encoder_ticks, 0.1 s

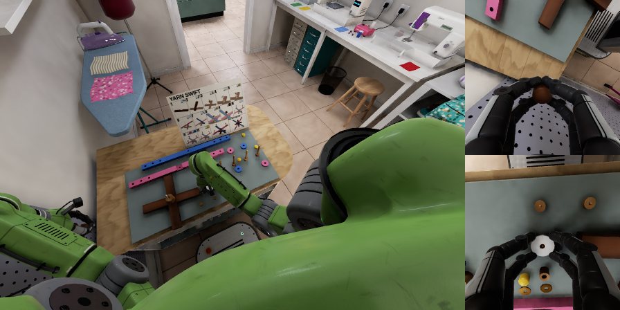R joints -28 -12 26 92 129 136 69, 385 -35 24, 0 0 -100, 3 100 0, 20, tips 18 -18 146, 18 18 146, -18 18 146, -18 -18 147. L joints 38 -34 89 63 105 164 90, 357 413 193, 0 0 -100, -92 -39 0, 0, tips 19 5 146, 18 -8 145, -18 -13 147, -18 12 146. Torso joints 664. Base. Camera 93 -27 785, 47 -21 -86, -42 -91 0
1729,1911,2348,3100,3515,3594,2833,20,18,-18,146,18,18,146,-18,18,146,-18,-18,147,2481,1661,3058,2770,3246,3919,3076,0,19,5,146,18,-8,145,-18,-13,147,-18,12,146,664,0,0,2048

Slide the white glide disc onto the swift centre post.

1729,1912,2348,3100,3516,3593,2833,2,18,-9,144,18,3,142,-18,4,142,-18,-4,142,2481,1660,3058,2770,3246,3919,3076,0,18,1,144,18,-3,143,-18,-3,143,-18,3,143,664,0,0,2048
